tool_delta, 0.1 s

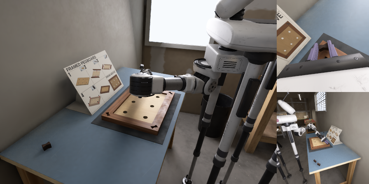R -6 546 1157, -33 57 75, 91 0 40, 31. Base. Camera 1407, 2 48 88, 100 -3 0

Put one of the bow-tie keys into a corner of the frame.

R497500502500500500469
